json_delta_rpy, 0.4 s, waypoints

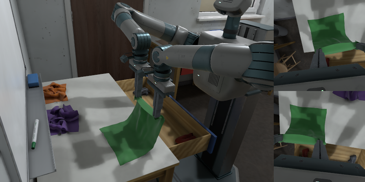R 498 -64 954, 0 0 -100, 0 -100 0, 2. L 497 111 953, 1 -1 -100, 0 -100 1, 2. Base. Camera 911 714 1469, -40 -77 -49, -90 44 5

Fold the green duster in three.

{"right": {"position": {"x": -36.6, "y": -1.3, "z": -40.4}, "rotation": {"roll": -0.3, "pitch": 0.3, "yaw": 0.0}, "grip": 0.00}, "left": {"position": {"x": -36.0, "y": 0.6, "z": -40.6}, "rotation": {"roll": 0.3, "pitch": 0.3, "yaw": -0.1}, "grip": 0.00}}
